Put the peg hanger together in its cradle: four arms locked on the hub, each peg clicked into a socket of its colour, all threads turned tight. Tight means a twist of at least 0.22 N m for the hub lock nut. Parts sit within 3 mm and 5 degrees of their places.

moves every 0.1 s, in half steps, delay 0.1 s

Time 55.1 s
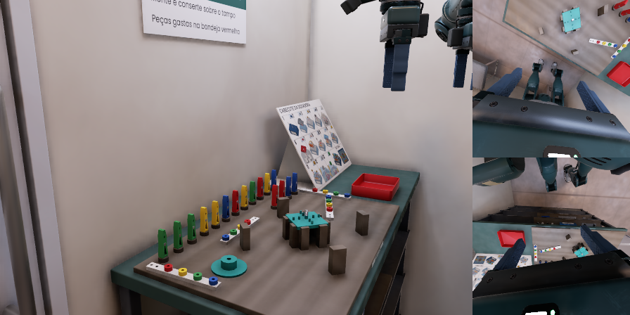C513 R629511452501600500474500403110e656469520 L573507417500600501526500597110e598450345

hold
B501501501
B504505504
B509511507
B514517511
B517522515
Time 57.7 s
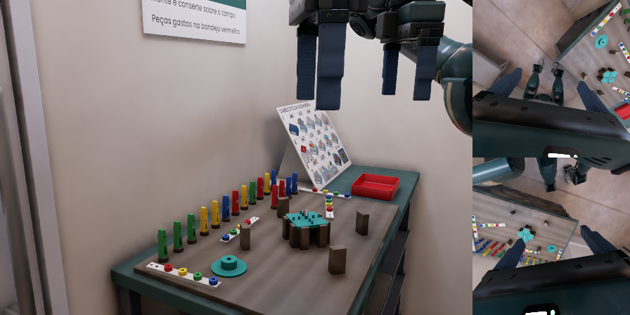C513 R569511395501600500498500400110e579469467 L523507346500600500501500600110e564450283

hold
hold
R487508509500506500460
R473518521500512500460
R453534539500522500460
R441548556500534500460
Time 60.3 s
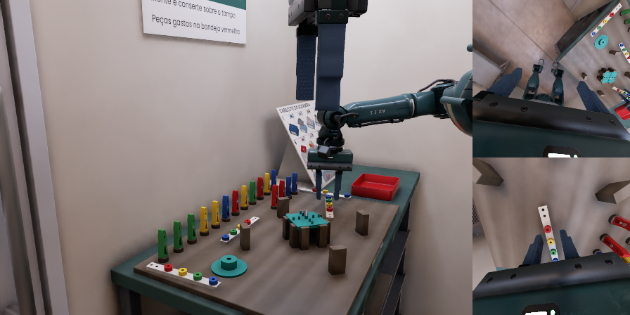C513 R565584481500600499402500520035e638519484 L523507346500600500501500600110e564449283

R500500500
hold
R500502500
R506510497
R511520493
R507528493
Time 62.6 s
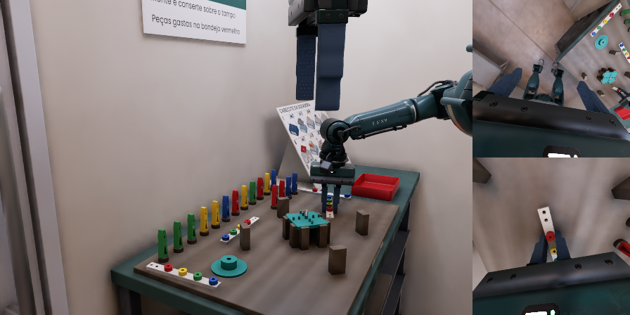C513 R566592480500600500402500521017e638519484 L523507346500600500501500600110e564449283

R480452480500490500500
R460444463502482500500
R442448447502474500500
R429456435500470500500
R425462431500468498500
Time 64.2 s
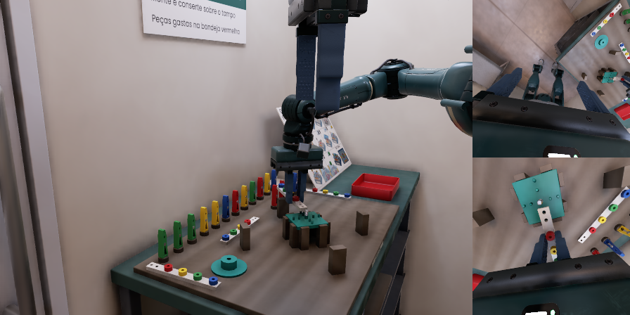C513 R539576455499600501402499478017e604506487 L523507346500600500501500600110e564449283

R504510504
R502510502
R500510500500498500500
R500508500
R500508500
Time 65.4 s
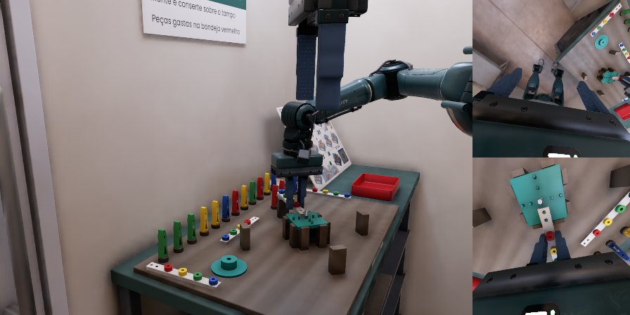C513 R539580456500600500403500477017e604506487 L523507346500600500501500600110e564449283

hold
hold
hold
R500490500
R500474500
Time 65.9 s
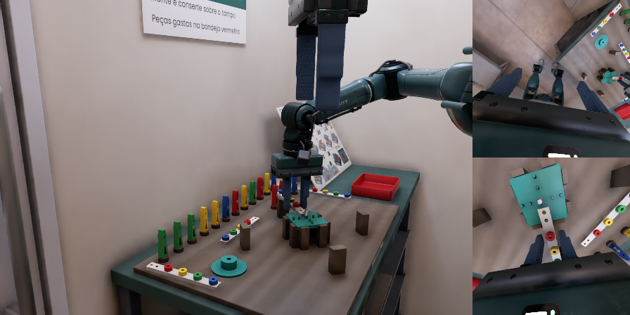C513 R539580456500600500403500477031e604507487 L523507346500600500501500600110e564449283

R491456493500510500503
R474440479500528500500
R454450464500544500500
R441484453500558498500
R436510448500566498500e415474472
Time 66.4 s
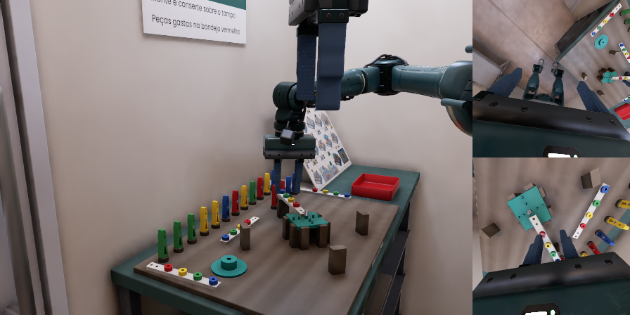C513 R532568450500600500400500502034e599504486 L523507346499600500501500600110e564449283

R432518448500568500500e415480466
R432516448500568502500e418486460
R434518446500568502500e422492457
R434518446500566502500e427496453
R434518446498566502500e429502450
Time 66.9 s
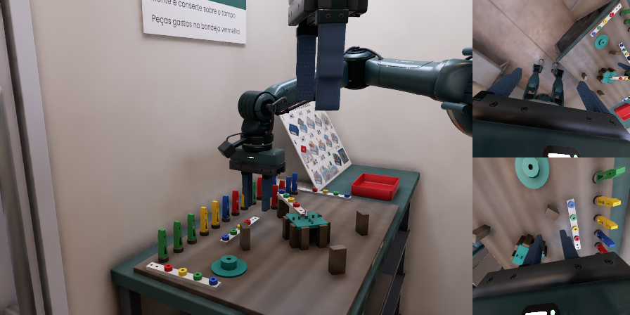C513 R514573436502600500421501562034e575499476 L523507346499600500501500600110e564450283

R434518448500568502500e434504446
R434518448500568502500e438504443
R434518448500568502500
R434518448500568502500
R434518448500566502500
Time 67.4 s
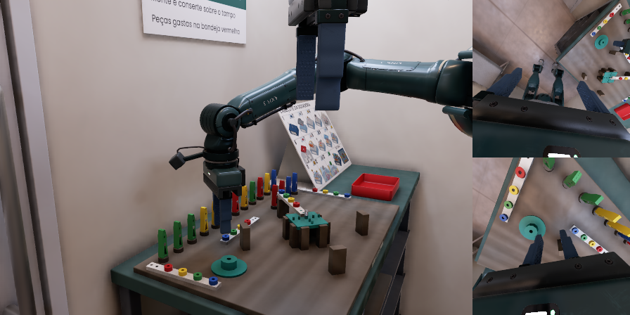C513 R495578422501600500474500597034e557500460 L523507346499600500501500600110e564450283

R434518446500566500500
R434518448500566500500
R437518450500564502500
R448514460500554502500
R463508472500536502500
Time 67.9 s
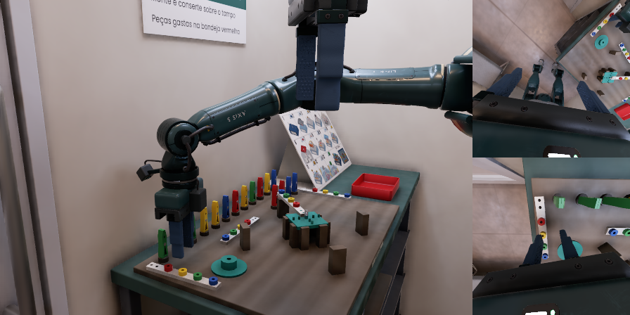C513 R477583408501600500535500594034e543507438 L523507346500600500501500600110e564450283

R480504486500520502500
R493502495
hold
hold
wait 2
R499512506
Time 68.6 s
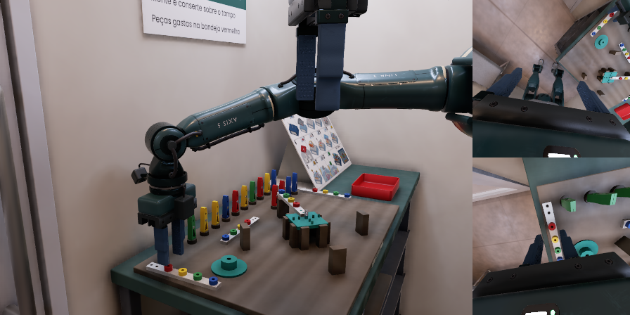C513 R473584405501600500547500588034e541510430 L523507346500600500501500600110e564450283

R499524510
R499534508500502498500
R498534502
R500528500500500500500
R500516500
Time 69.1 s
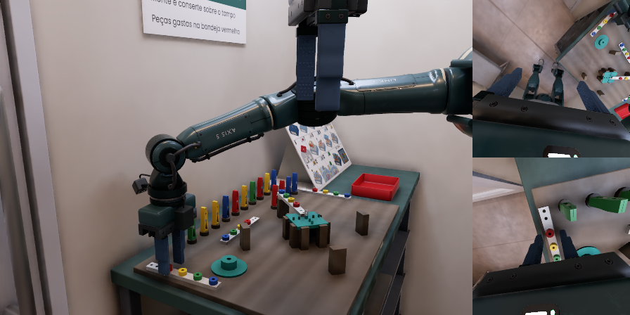C513 R473591407502600500547499588034e540514428 L523507346500600500501500600110e564450283

R500508500
hold
R500500500
R500500500500500500466
hold
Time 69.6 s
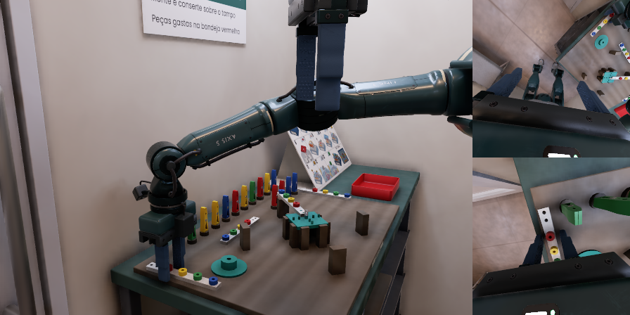C513 R473593407501600500547500588033e541515427 L523507346500600500501500600110e564450283

hold
hold
hold
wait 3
R500482500
R502462502500496500500
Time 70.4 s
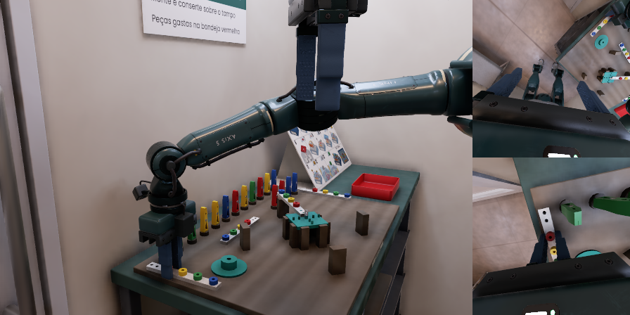C513 R473593407501600500547499588017e541515427 L523507346500600500501500600110e564450283

R511442507500478500500
R521434512500458500500
R528448517500444500500
R532472518500434500500e517470546
R534488520500432498500
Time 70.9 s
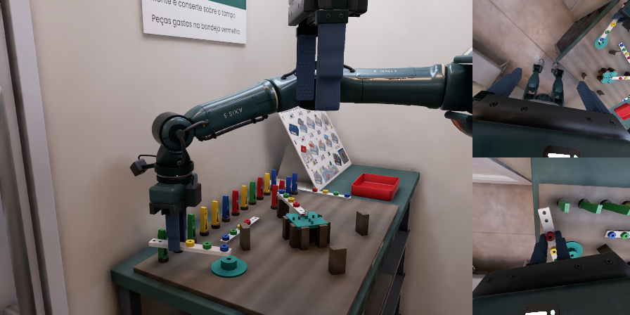C513 R477579409500600500521500598017e543506437 L523507346500600500501500600110e564450283

R532492520500432498500
R532494518500432500500
R534496518500432500500
R534496520500432500500
R532496520500430500500
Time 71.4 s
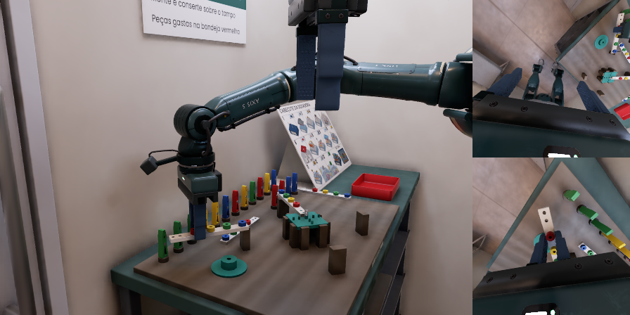C513 R486577414500600500457500590017e549502449 L523507346500600501501499600110e564450283

R532498520500430498500
R534498518500432498500
R534496518500432500500e523494531
R534496518500432500500e523492529
R534498520500432500500e525494529
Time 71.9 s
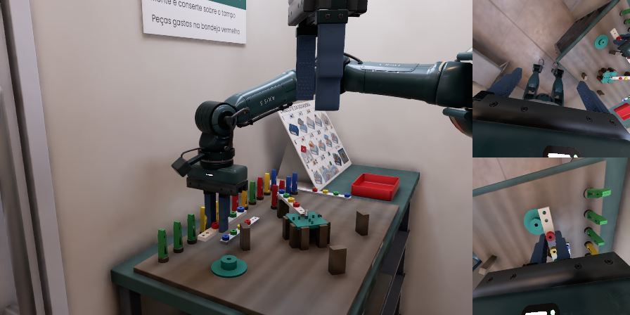C513 R496576419500600500411501545017e555501458 L523507346500600501501500600110e564450283

R532498520500430500500
R532496520500430498500
R534496518500432498500
R534496518500432500500
R534496520500432500500
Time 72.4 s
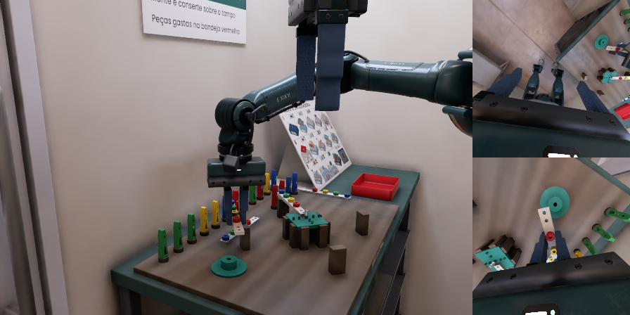C513 R505575424501600499402501481017e563501466 L523507346500600500501500600110e564450283

R532496520500432500500
R532496520500430500500
R532496518500430498500e530494522
R534496518500432498500
R534496518500432500500
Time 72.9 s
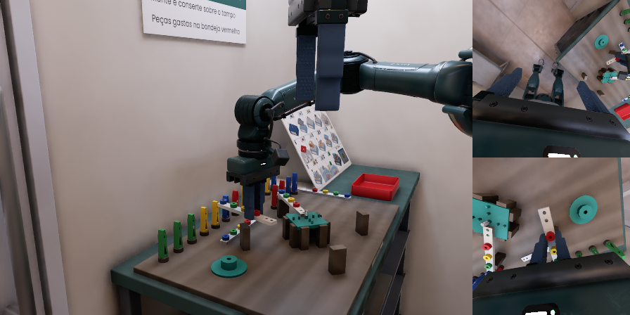C513 R514574429501600499434500425017e571501473 L523507346500600500501500600110e564450283

R532496520500430500500
R532496520500430500500
R534498520500432500500
R532498518500434500500
R528502515500440500500
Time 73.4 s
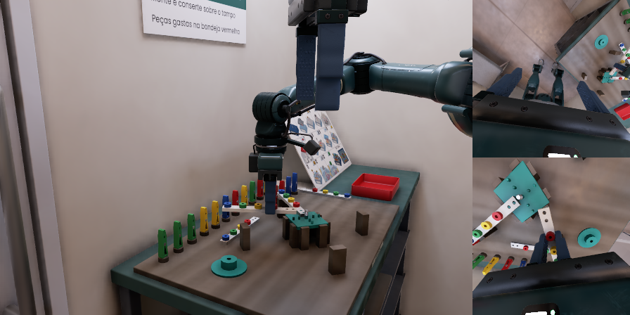C513 R523573435501600499494499400017e580502479 L523507346500600501501499600110e564450283

R517512510502464500500
R506520505502486500500e500500500
R500516500e498496500
R500506500
hold
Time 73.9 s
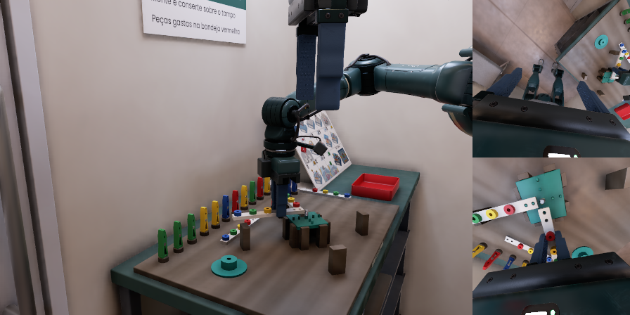C513 R527576437501600500523499403017e584503481 L523507346500600500501500600110e564449283

hold
R500502500
R500506498
R500508498
R498510500
R498510500
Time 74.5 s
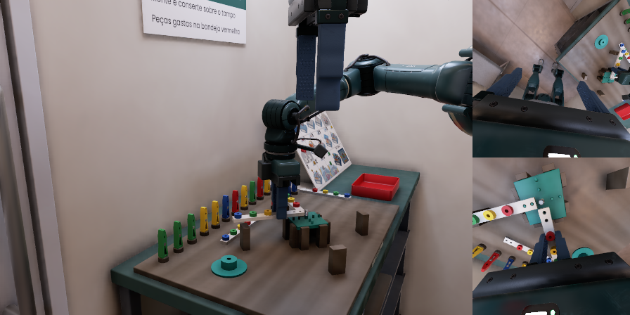C513 R527577437501600500523499403017e583503481 L523507346500600500501500600110e564449283

R500508500
R500506500
R500508500
hold
hold
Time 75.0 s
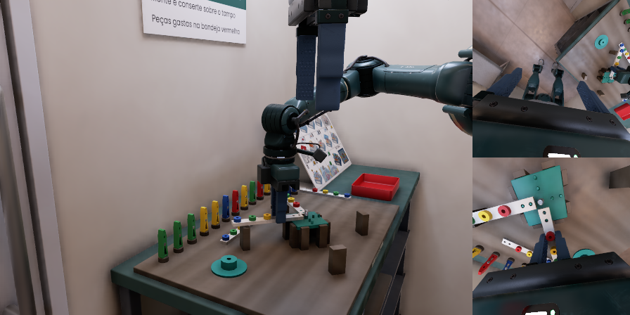C513 R527579437501600500523499403017e583504481 L523507346500600500501500600110e564449283

hold
R500500500500500500514
hold
hold
hold
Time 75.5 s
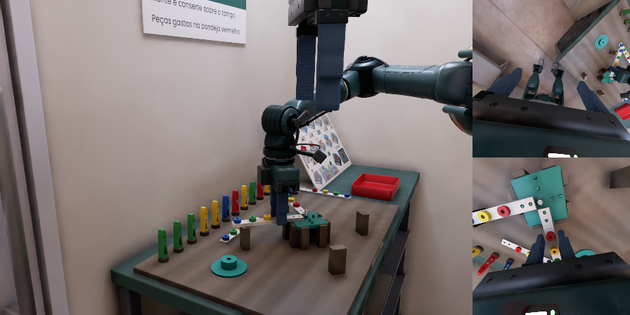C513 R527580437501600500523499403031e583504481 L523507346500600500501500600110e564449283

R502490500
R502474500500502500500
R505458511500516500503
R513448530500538500500
R519458542500556500500
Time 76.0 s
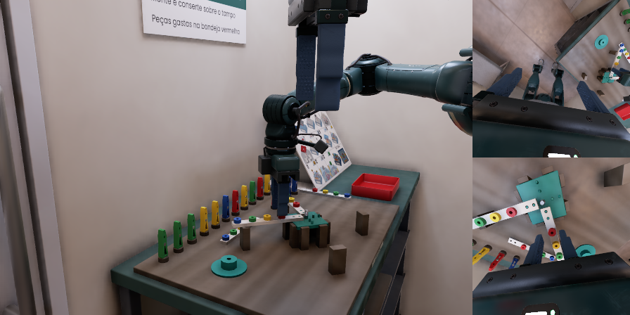C513 R528573438501600500514500401034e585503481 L523507346500600500501500600110e564449283

R523480549500566500500
R524498551500568500500
R524506551500570500500
R524506551500570500500
R524506551500568500500
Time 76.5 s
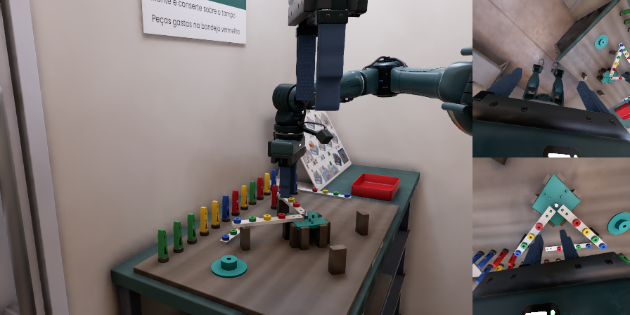C513 R534570452501600499453500412034e598505486 L523507346500600500501500600110e564449283

R524506551500568500500
R524506551500570500500
R522506551500570500500
R522506551500568500500
R524506551500568500500
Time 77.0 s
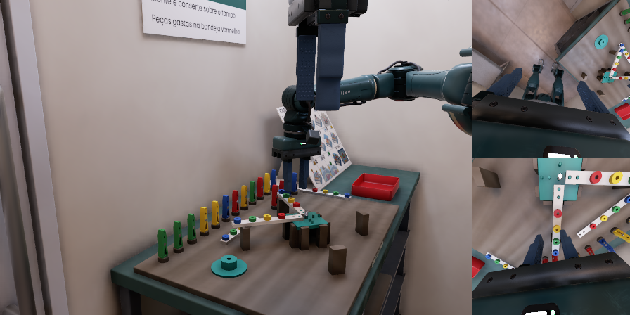C513 R541571466500600499409500459034e610508488 L523507346500600500501500600110e564449283

R524508551500570500500e536512500
R525508549500570500500e534514498
R524506551500568500500e533512496
R524504551500568500500e531512495
R522506551500568500500
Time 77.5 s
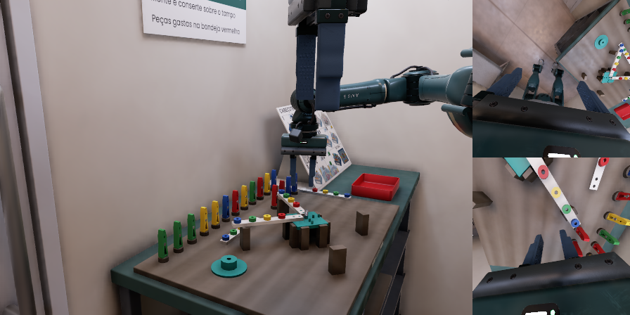C513 R548573480500600499403500524034e620511488 L523507346500600501501499600110e564450283

R522508551500570500500
R524506551500570500500
R525504549500568500500
R525506549500568498500
R524506551500570500500e519510496
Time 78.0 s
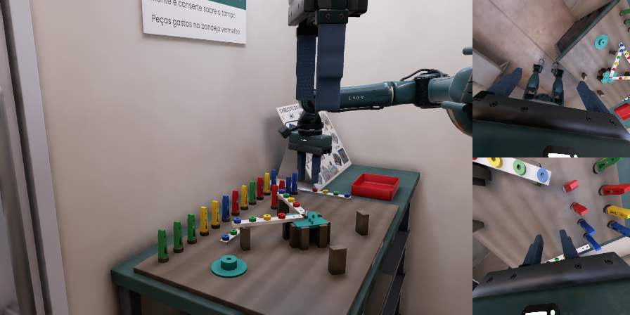C513 R554575493500600499438501579034e627513487 L523507346500600500501500600110e564450283

R524506551500570500500e519510496
R522506551500568500500e510510497
R524506551500568500500
R524506551500568500500
R524506551500570500500
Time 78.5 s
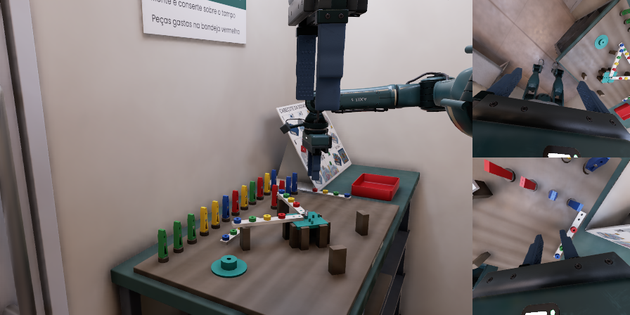C513 R561576507500600499500501600034e631515486 L523507346500600500501500600110e564450283

R523512549502568500500
R523524547500564498500
R518530536500548498500
R508530519500524500500e496508500
R501520506e498508500
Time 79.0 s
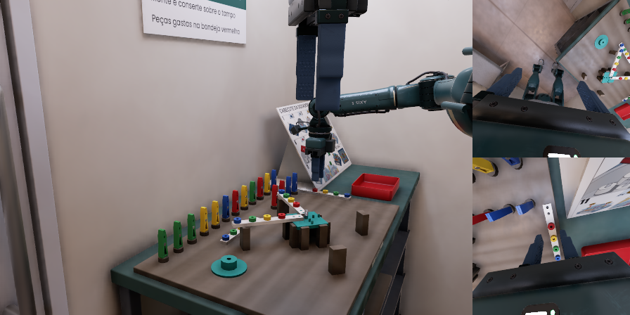C513 R566582519501600499552501585034e631514486 L523507346500600500501500600110e564450283

R500508500502502500500
R500502500502500500500
hold
hold
R500512496
R500524496
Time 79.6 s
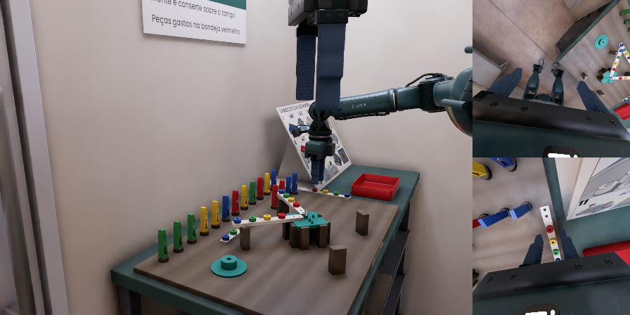C513 R566584519500600499554500584034e631515486 L523507346500600500501500600110e564450283

R500532498
R500536500
R500530500
R500518500
R500508498
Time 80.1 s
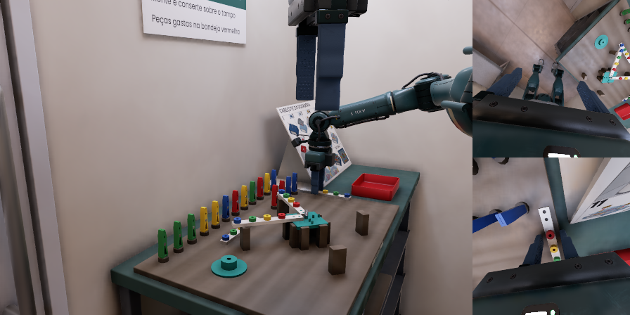C513 R566592519500600499554501584034e629514487 L523507346500600500501500600110e564449283

hold
R500500500
R500500502498500500466
R500500500
hold
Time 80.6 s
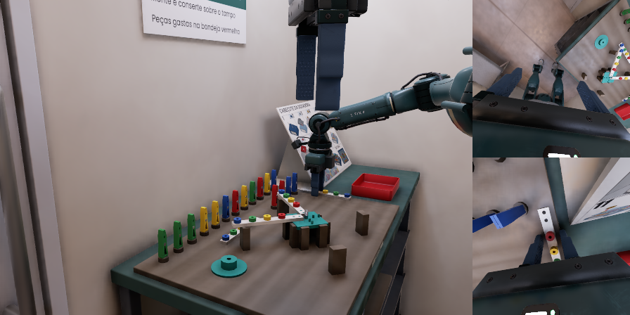C513 R567593519500600499554501584034e629514487 L523507346500600500501500600110e564449283

hold
hold
hold
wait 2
R500482500
R500460500
